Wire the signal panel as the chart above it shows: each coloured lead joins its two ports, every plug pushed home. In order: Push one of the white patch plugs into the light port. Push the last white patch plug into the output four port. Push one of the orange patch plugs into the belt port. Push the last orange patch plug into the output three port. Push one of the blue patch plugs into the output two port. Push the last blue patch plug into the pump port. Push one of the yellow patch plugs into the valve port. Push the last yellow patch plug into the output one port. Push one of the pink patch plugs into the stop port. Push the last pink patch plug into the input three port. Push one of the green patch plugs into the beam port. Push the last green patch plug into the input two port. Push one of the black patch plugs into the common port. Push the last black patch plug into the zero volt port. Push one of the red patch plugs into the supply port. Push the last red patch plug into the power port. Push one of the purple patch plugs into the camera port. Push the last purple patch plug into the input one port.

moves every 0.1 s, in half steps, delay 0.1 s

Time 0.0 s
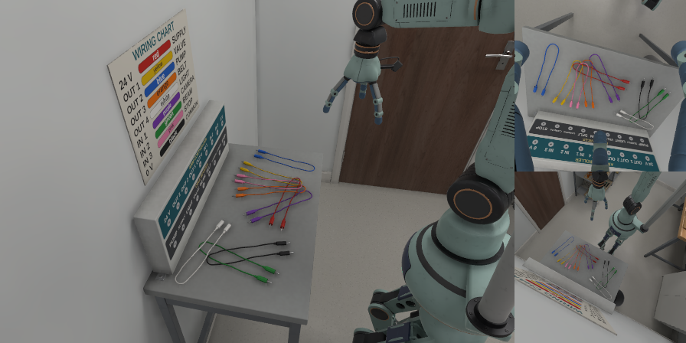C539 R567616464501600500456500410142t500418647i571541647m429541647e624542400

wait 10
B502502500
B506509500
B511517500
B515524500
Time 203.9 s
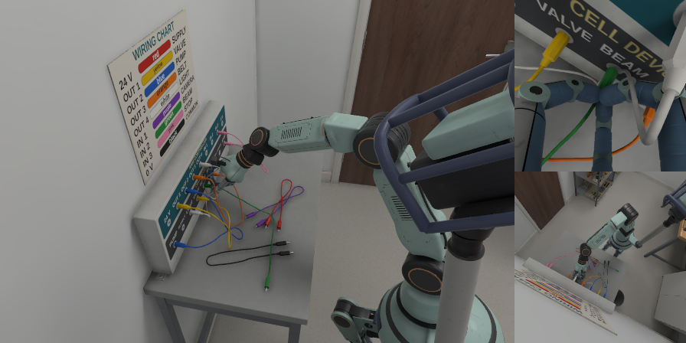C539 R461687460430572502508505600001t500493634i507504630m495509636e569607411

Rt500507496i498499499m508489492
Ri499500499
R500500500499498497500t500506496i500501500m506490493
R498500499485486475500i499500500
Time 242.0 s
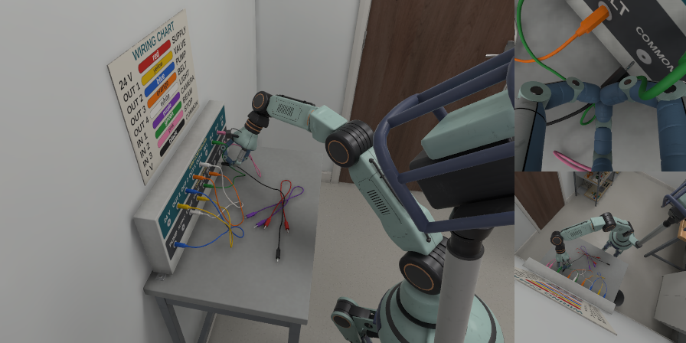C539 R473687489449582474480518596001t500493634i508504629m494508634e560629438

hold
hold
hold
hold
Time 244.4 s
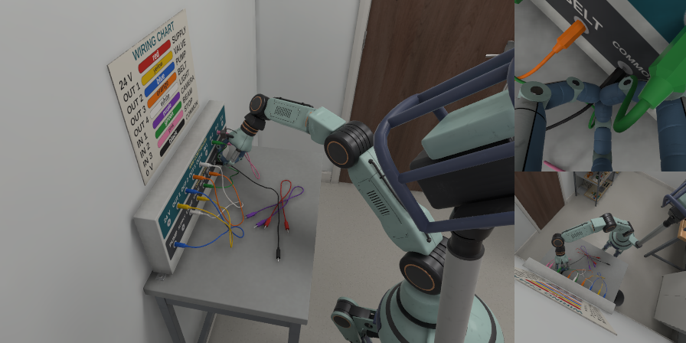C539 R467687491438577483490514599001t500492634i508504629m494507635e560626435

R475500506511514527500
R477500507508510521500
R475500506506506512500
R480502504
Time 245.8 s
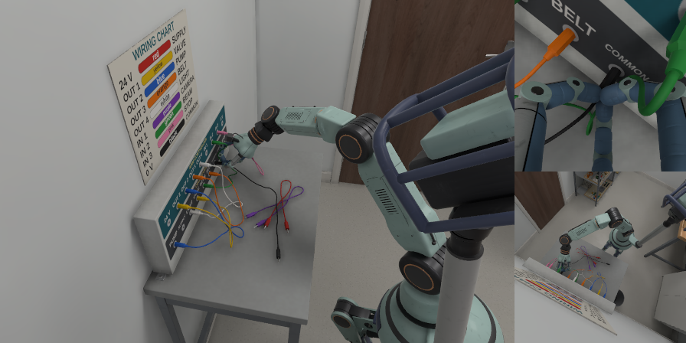C539 R467687491426567493496506600002t500492634i508505629m494508635e564619430

Rt500488499i508505503m490502498
Rt500492500m491502501
Rt500498500m496501501
hold
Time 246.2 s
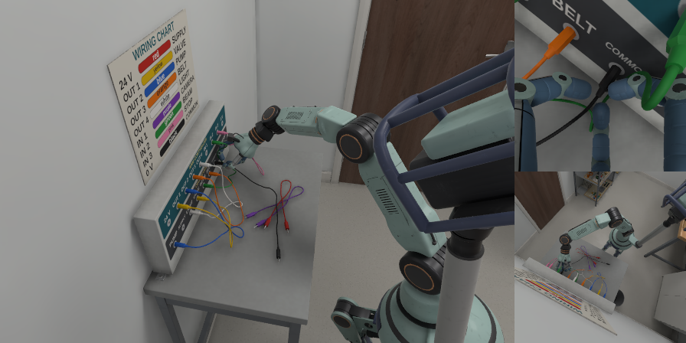C539 R467687491426567493496506600021t500480632i516509632m484509632e564619430

hold
R503500499
R507498499
R521492497
R540488490502496501500
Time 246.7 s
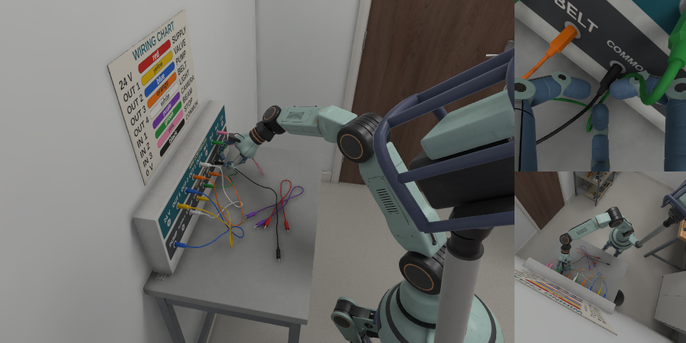C539 R469686491426567493496506600022t500481632i516510632m484510633e566618429

R569482475507478499500
R589478456514458498500
R595480439518446500500
R589486425519440498500
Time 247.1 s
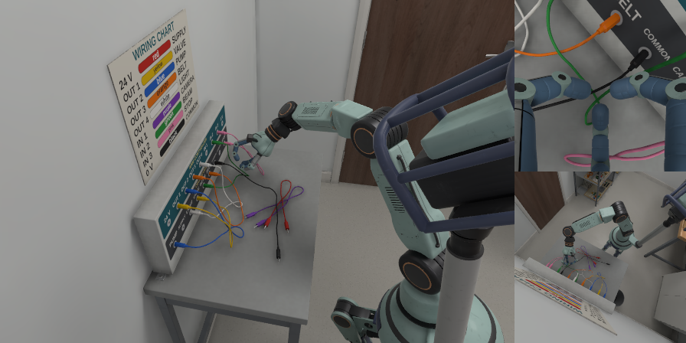C539 R487682482429568480470497595022t500481632i516510632m484510633e574610424

R580490414520438496500
R570494407520438496500
R561498405519438498500
R553500401519438498500
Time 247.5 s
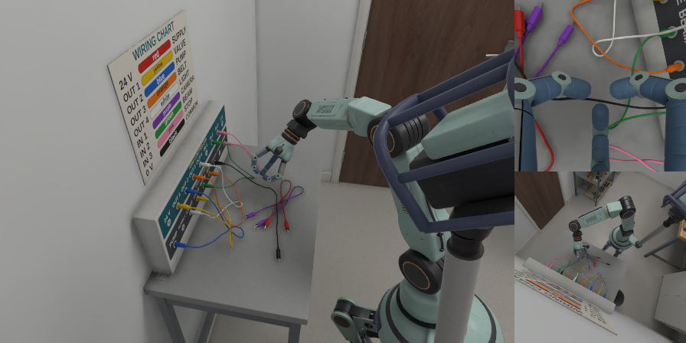C539 R503681461443573462432484571022t500481632i516510632m484510633e580604415

R545502400520438496500
R536504400520438496500
R526508402520436496500
R520510406520438496500
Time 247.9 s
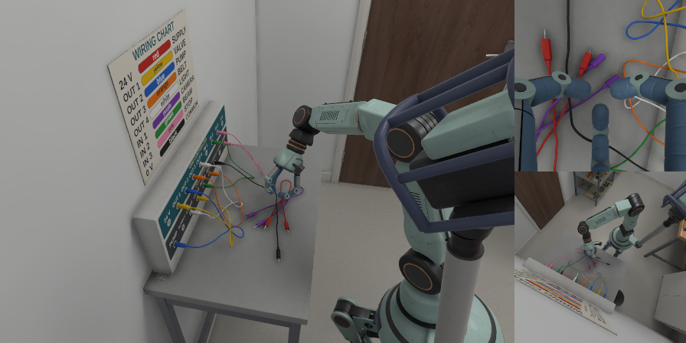C539 R512682440464581453408477530022t500481632i516510632m484510633e584600405

R513512411520438496500
R506512417519438498500
R497516428519440498500
R492516438519442498500
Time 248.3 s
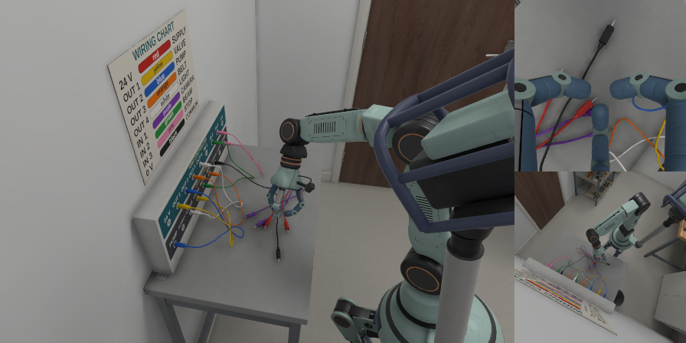C539 R515685422488588455404478482022t500481632i516510632m484510633e585598399

R490518455516454499500
R490518471511466501500
R493512486504482500500
hold
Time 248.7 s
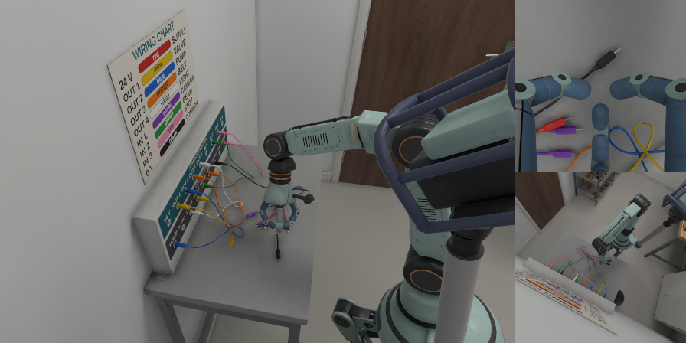C539 R513689415499592461412481456022t500481632i516510632m484510633e583599399

R500500500500500500500
hold
R501504498
R501528489500498500500
R500552478
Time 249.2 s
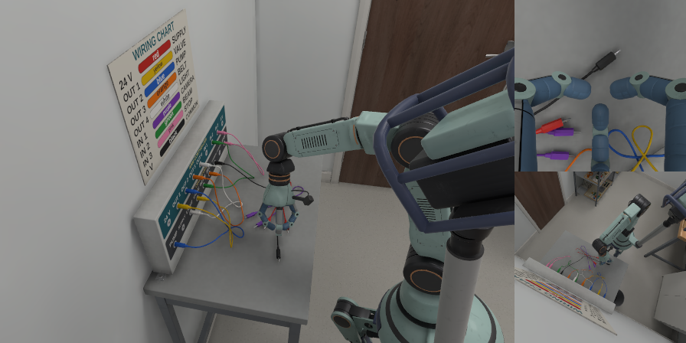C539 R513692414500592461413481455022t500481632i516510632m484510633e583599399

R499556475
R500550478
R501538485
R501526489
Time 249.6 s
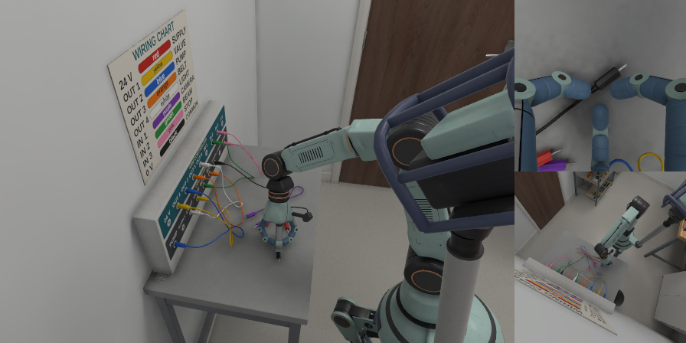C539 R513702409500592461413481455022t500481632i516510632m484510633e580600400

R500522496
R501522498t500505500i496497500m504497500
R500518500i497498501
Rt500504501i497498502m503497501
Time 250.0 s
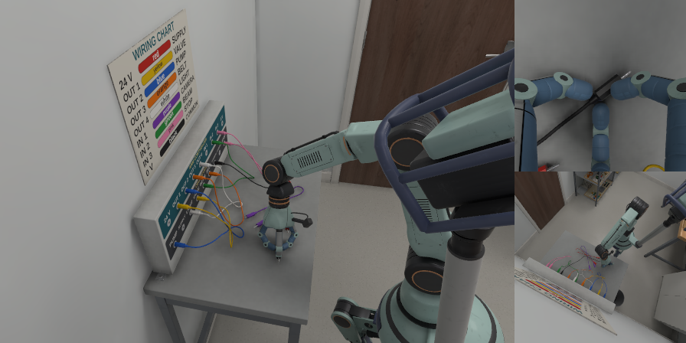C539 R513705408499592461413480455017t500485632i517510630m487508632e579600400

Rt500503501m503497501
Rt500503501m503498501
Rt500498501m504497501
Rt500500499i500499501m501499499
R500514500t500502498i496498499m504497496
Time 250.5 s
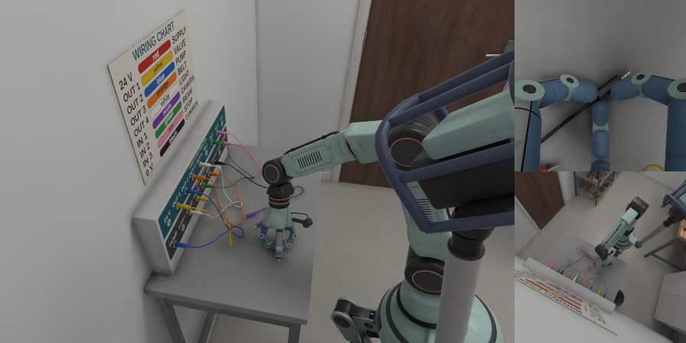C539 R513705408499592461413480455013t500487632i517510631m491506633e579600400

R501510498t500505497i493496497m506496494
R502502496m507495495
R500494496500498500500
R500482496t500505497i497498501m507494494
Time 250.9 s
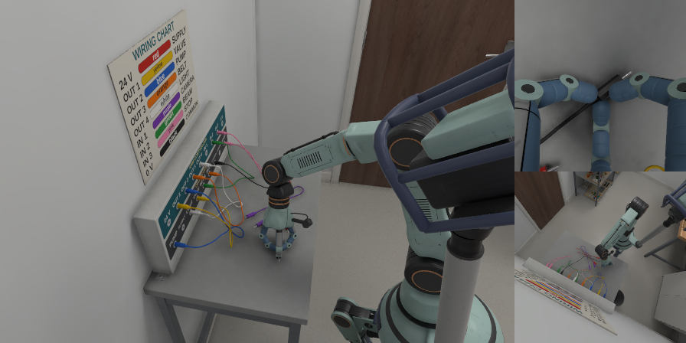C539 R513705408500592461413481455010t500488631i513508628m491507632e579600400

R500468496t500504498i502501504m504495496
R501454498
R500450500i499500500m505496496
R500468500i497499499
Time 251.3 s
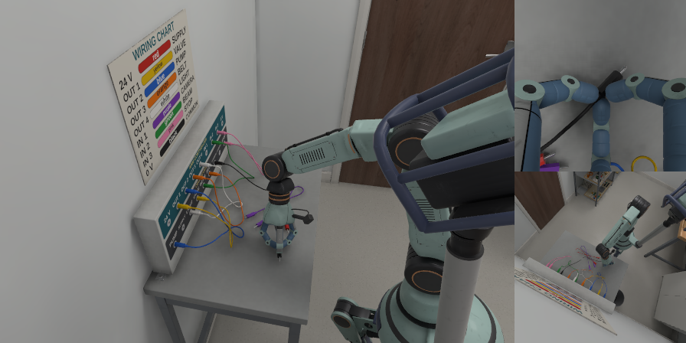C539 R513697407500592461413480454008t500489631i514508631m492506631e583599398

R500490500
hold
R500500500
hold
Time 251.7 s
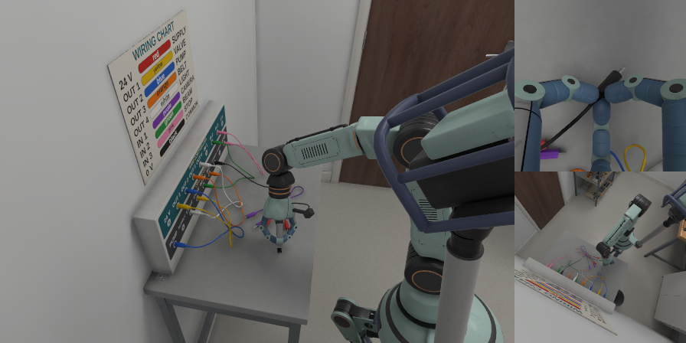C539 R513694407500592461413481454006t500489631i512507630m492506631e584598398

hold
R500478513499510502500
R502448529496524503500
R506432558496538505500
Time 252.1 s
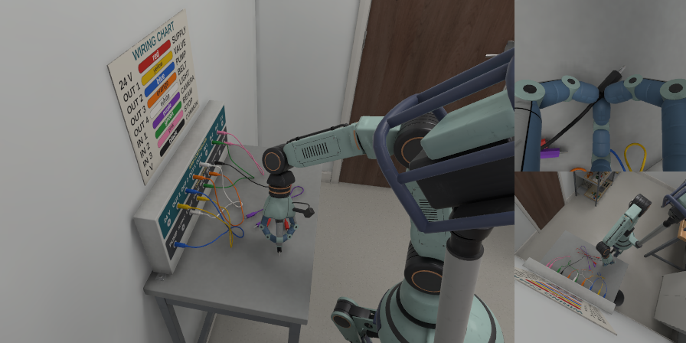C539 R513691409497592461411480459006t500489631i512507630m492506631e586597397

R506434585495550506500
R504442604494554508500t500505498i498499499m506495496
R504448613494552508500i497498498m507495495
R503456616495550506500t500506497m507494495
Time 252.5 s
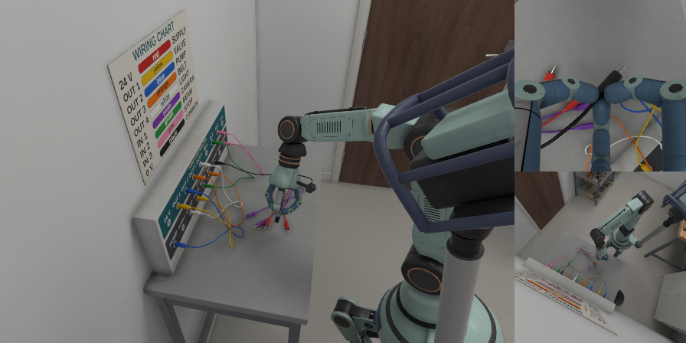C539 R513677428477589461404474495006t500490632i511507629m492506632e589597397

R500462617495550506500i497498498m508493494
R495470617495548506500t500506496
R493474618497546507500t500506497i498499500
R490476619497546507500
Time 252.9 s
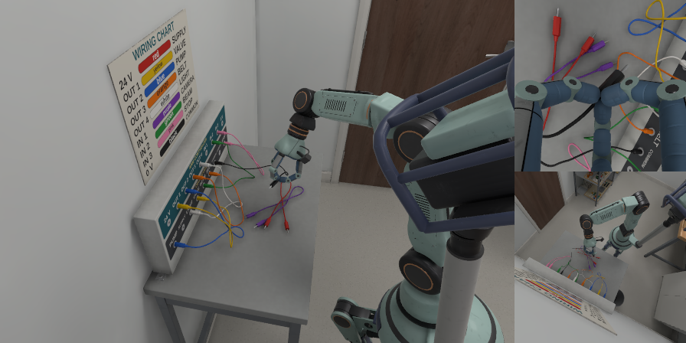C539 R513668454460586469410470531003t500491631i508505627m493507632e585599405

R486480617497546507500
R479484619497548507500
R475488619496550509500t500506496m508492493
R468492615496548509500
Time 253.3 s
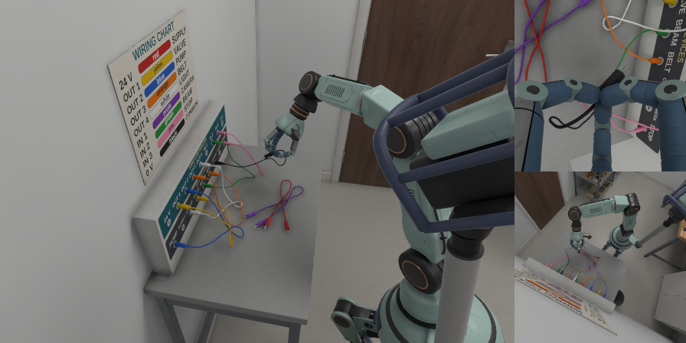C539 R509664481447583483429467562002t500491632i508505628m493507633e581604417

R458494613494548508500
R446500609495552506500
R434506602497552507500
R420508584498548510500
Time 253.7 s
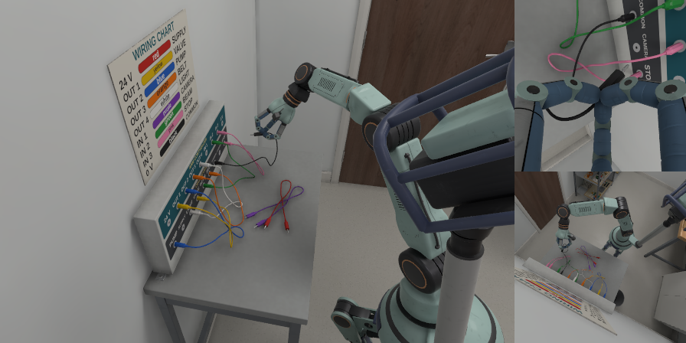C539 R499663506440580500458468585002t500491632i508505628m493507633e575613430

R408512567498544510500
R420512544499530506500
R438508524501514503500
R463504509
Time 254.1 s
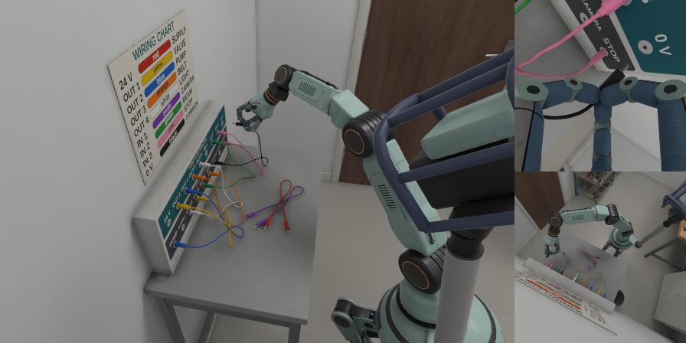C539 R482664520439578515483469594002t500491632i508505628m493507633e567623438

R484504501
Rt500505497i501500501m506493495
hold
R498500499
